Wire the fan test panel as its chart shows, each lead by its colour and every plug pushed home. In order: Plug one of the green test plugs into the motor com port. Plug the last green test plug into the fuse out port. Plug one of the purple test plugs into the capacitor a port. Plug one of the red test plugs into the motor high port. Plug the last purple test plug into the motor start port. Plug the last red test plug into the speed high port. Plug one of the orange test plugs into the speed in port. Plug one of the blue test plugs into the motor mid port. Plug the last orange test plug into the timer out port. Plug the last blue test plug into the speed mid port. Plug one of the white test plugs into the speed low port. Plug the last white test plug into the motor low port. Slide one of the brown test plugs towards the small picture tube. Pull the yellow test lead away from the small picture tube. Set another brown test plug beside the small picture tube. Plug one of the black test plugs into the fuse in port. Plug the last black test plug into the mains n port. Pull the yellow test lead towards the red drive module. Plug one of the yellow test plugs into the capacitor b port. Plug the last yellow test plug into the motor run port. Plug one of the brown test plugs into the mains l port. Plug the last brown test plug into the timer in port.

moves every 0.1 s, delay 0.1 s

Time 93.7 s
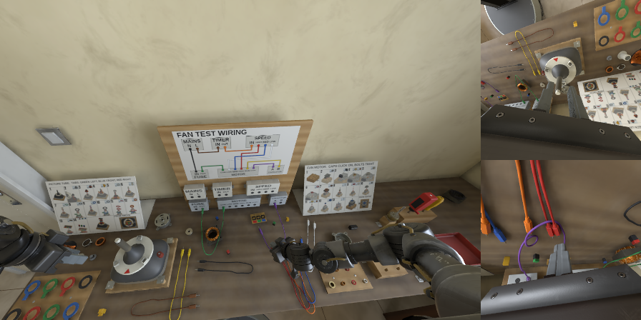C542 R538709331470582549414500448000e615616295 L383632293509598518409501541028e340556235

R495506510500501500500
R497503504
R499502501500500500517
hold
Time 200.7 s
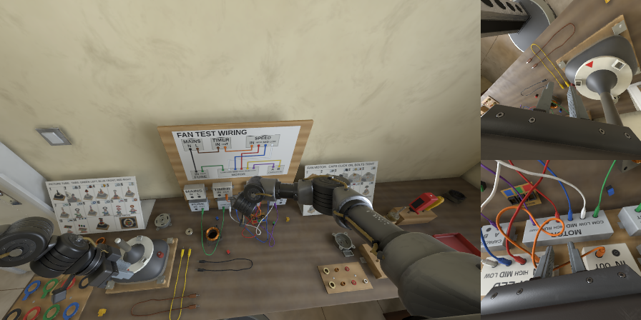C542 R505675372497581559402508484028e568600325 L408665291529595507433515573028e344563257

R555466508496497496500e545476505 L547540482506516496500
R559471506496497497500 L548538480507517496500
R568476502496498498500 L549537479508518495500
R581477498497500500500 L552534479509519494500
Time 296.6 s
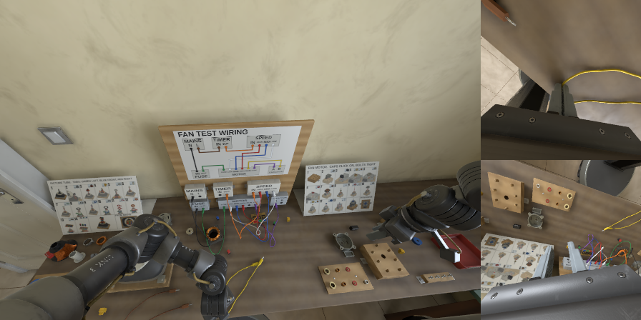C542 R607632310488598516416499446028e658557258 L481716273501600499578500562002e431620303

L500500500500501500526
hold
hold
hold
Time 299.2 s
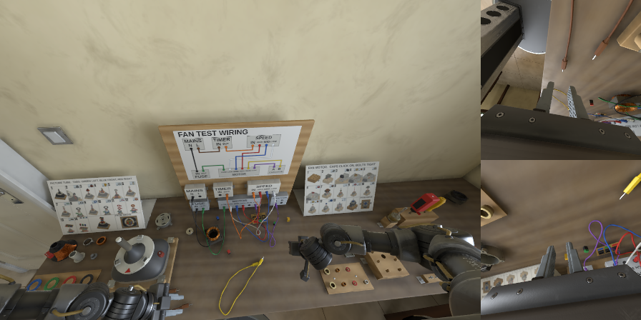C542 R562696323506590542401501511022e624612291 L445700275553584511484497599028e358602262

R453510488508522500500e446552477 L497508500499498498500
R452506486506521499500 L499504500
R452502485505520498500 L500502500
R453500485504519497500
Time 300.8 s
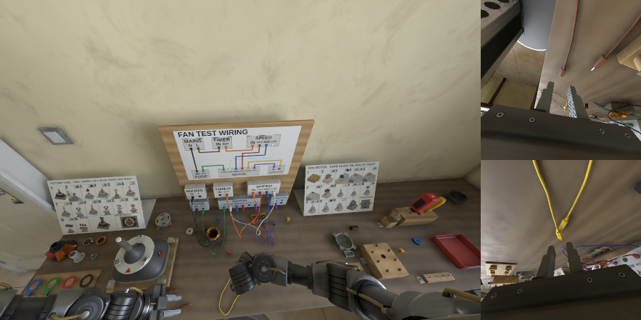C542 R522704311537582544423501564022e575643278 L443704275556582512479500598028e358603260

R505516506500499500500
R504520506
R504520504
R502516502
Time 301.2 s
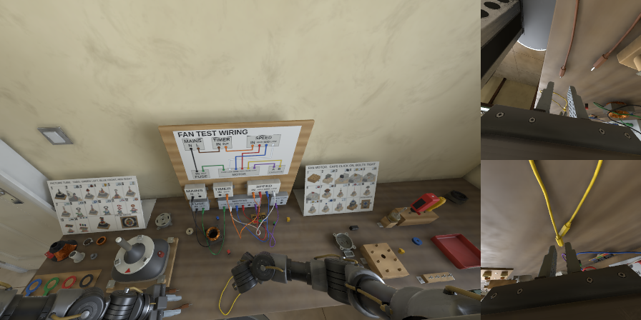C542 R524711314537581545422501563017e575641281 L443704275556582512479500598028e358603260

R501510500
R500504500
R500501500
hold
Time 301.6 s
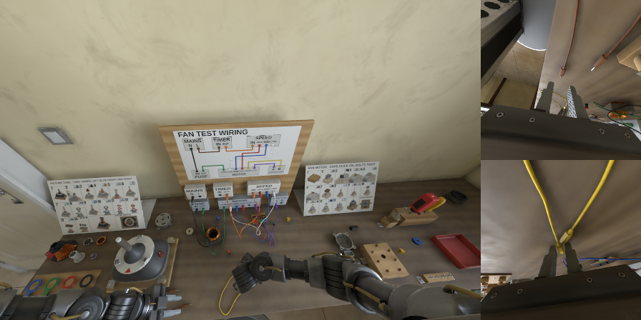C542 R524714314537582545422501563017e574640283 L443704275556582512479500598028e358603260

R500500500500500500483
hold
hold
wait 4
R500494499498498503500
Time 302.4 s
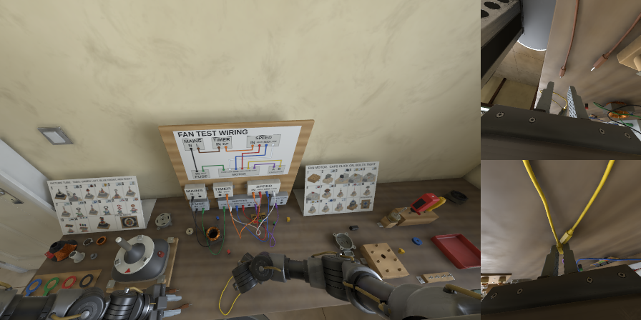C542 R524714314537582545422501563011e574640283 L443704275556582512479500598028e358603260

R501488499495495507500
R506482499492491511500
R515479500490487515500
R528481503490484517500
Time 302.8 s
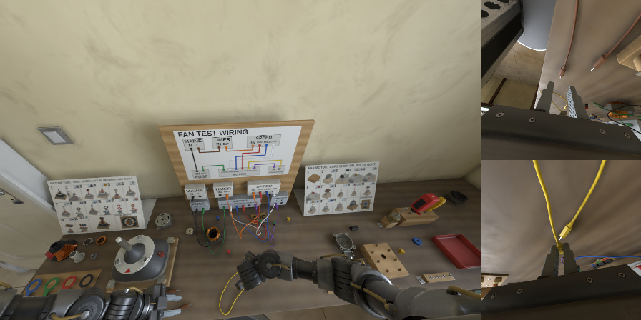C542 R525711314530586542420499559011e582641280 L443704275556582512479500598028e358603260

R540484506492481518500
R548486511496480515500
R550486517500481512500
R548485528505481508500
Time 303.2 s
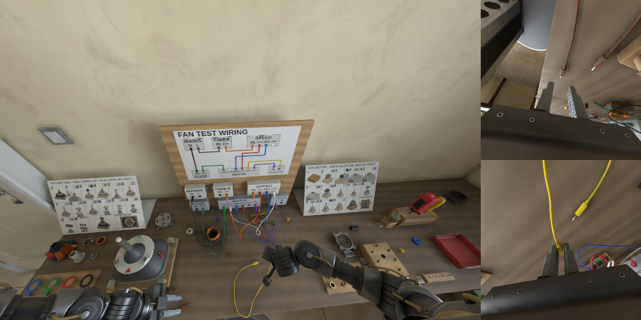C542 R539703316496594534409483537011e608635270 L443704275556582512479500598028e357603260

R543484538510482504500
R534482548514484499500
R527481555515486493500
R520480559513489488500
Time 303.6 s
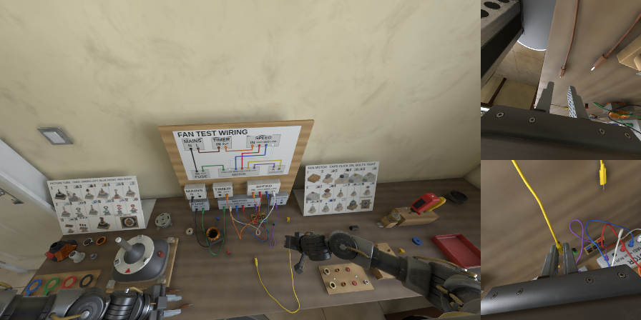C542 R557697330481589541404475510011e628620271 L443704275556582512479500598028e357603260

R516481562511491484500
R508489561508494485500
R502497559505497488500e474501536
R497503551502499493500
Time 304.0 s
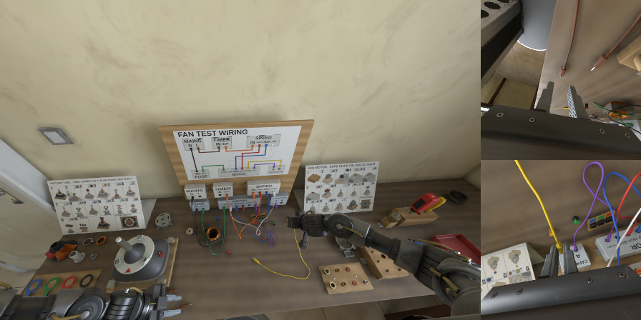C542 R563690352489585552401490495011e625617281 L443704275556582512479500598028e358603260

R495506540501499497500
R494507526
R496505518
R498502510
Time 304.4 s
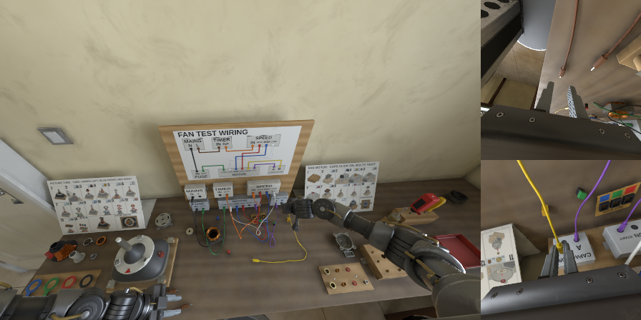C542 R563692371495584554400499492011e615618292 L443704275556582512479500598028e358603260

R499501504
R499501501500500499500
hold
hold
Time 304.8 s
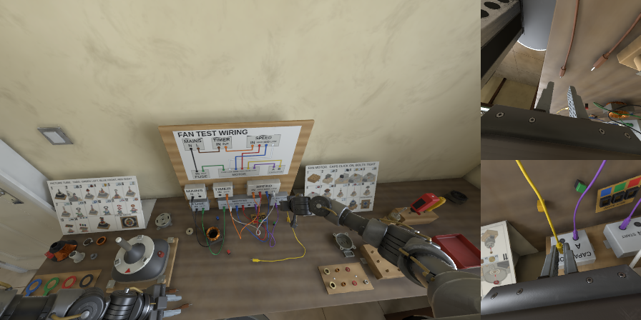C542 R561693375496584555400500492011e613619294 L443704275556582512479500598028e358603260

hold
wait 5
R500503500
R500508500
R499515501
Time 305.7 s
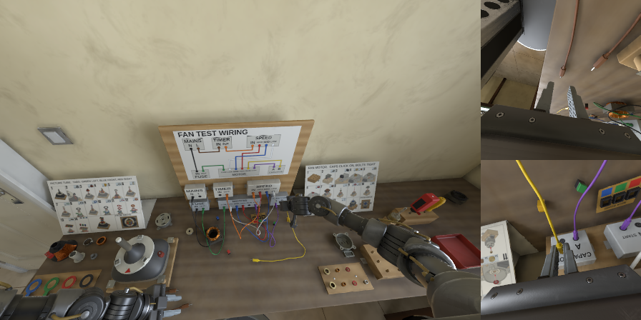C542 R561693375496584555400500492011e612619294 L443704275556582512479500598028e358603260

R499519502
R499520503
R499518504
R500512504
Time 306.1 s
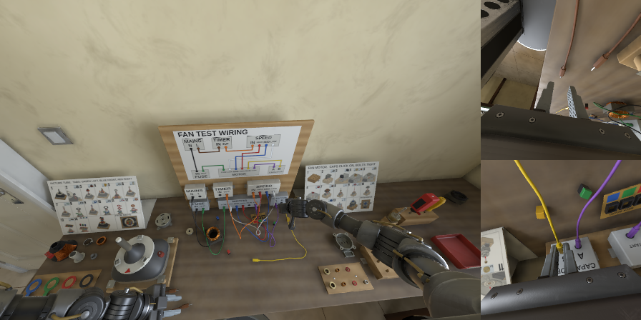C542 R561700376496584554400500492011e609621294 L443704275556582512479500598028e358603260

R499506505
R500502507
R499500508
R499500510
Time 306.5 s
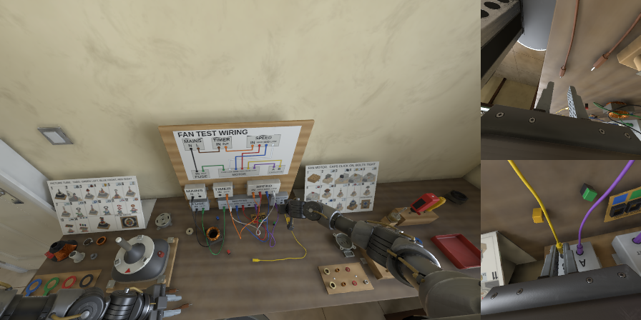C542 R561704378496584555400500492011e606622295 L443704275556582512479500598028e358603260

R498500512e493496510
R499499516
R499499518
R499499516
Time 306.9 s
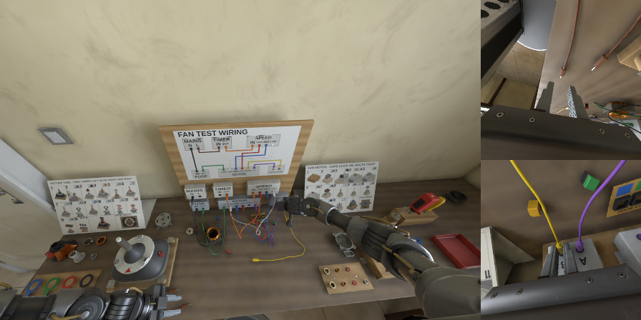C542 R560704382496584554400500492011e603621299 L443703275556582512479500598028e358603261

hold
hold
R500499506
R501499502
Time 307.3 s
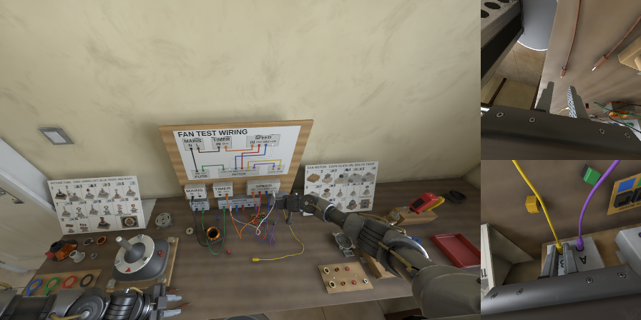C542 R560704384496585553400501492011e602621301 L443703275556582512479500598028e357603261

R501499499
R500499498502501501517
R500499498
R501500497
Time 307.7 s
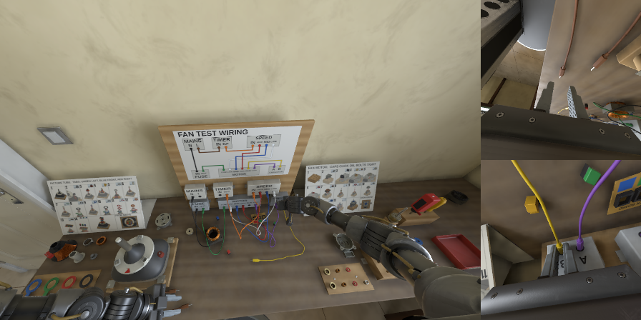C542 R560704382496584554400500493016e603621298 L443703275556582512479500598028e358603260

hold
hold
hold
hold
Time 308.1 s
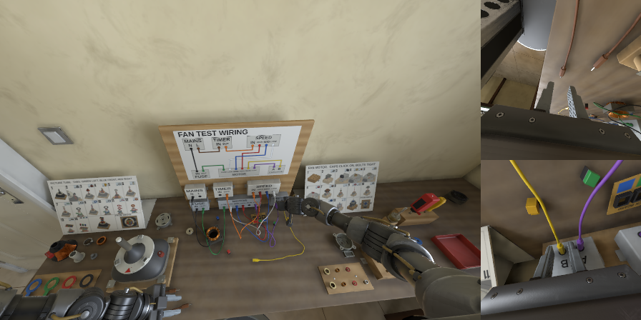C542 R561704382496583555400500493028e604621298 L443703275556582512479500598028e358603260

hold
R500494494
R501488486500499500500
R503481473501497500500
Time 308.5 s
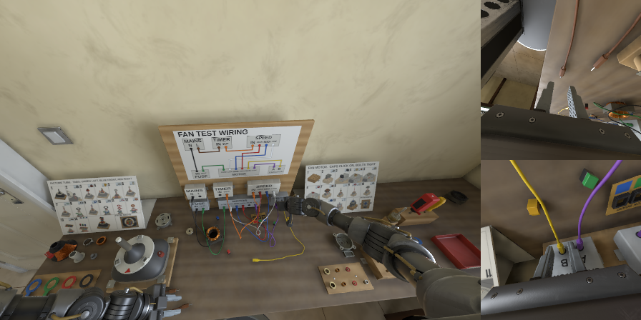C542 R561702381496583555400500493028e605621297 L443704275556582512479500598028e358603260

R504477463502495500500
R505476453502491500500e541487474
R504478449503487500500e542483473
R502483448502482500500
